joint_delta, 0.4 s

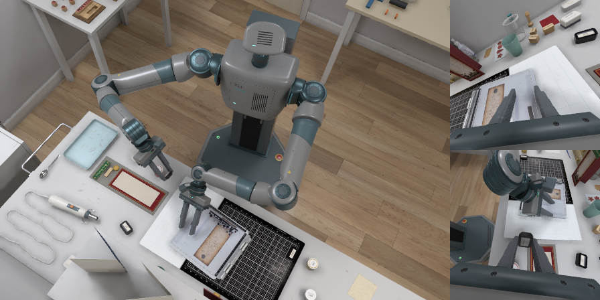R joints 63 61 -51 123 -84 80 -15, 524 -230 146, 14 48 -86, 96 -28 0, 35. L joints 82 6 -101 101 -147 89 77, 682 -77 40, 73 2 -68, -27 -91 -31, 50. Torso joints 611. Base. Camera 1116 172 1676, -45 -12 -88, -34 94 4

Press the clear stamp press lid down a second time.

R500500500500500500500491 L519500509506521516485500 B500500500
